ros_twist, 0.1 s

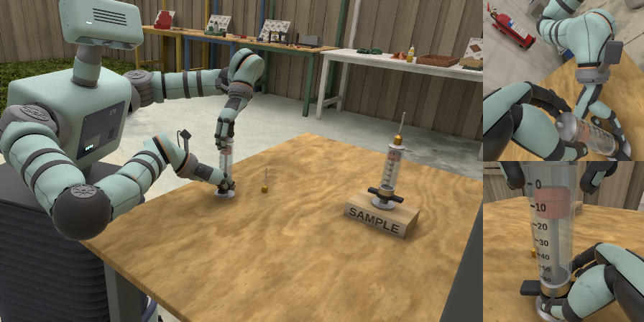R 510 -1 30, 18 67 -72, 97 -26 0, 19, tips 15 18 104, 14 61 105, 5 38 52. L 510 2 151, 0 1 -100, 5 100 1, 39, tips 13 -13 105, 21 -65 106, 5 -66 106. Base. Camera 769 -837 480, -23 89 -39, 96 27 5

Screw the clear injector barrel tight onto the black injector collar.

right_twist: {linear: {x: 0.000, y: 0.000, z: 0.000}, angular: {x: 0.00, y: 0.00, z: 0.00}}
right_gripper: {position: 0.003}
right_thumb: {thumb_x: 0.000, thumb_y: 0.000, thumb_z: 0.000}
right_index: {index_x: 0.000, index_y: 0.000, index_z: 0.000}
right_middle: {middle_x: 0.000, middle_y: 0.000, middle_z: 0.000}
left_twist: {linear: {x: 0.000, y: 0.000, z: 0.000}, angular: {x: 0.04, y: 0.01, z: 2.22}}
left_gripper: {position: 0.044}
left_thumb: {thumb_x: -0.009, thumb_y: -0.006, thumb_z: 0.000}
left_index: {index_x: 0.000, index_y: 0.000, index_z: 0.000}
left_middle: {middle_x: 0.000, middle_y: 0.000, middle_z: 0.000}
cmd_vel: {linear: {x: 0.000, y: 0.000}, angular: {z: 0.00}}
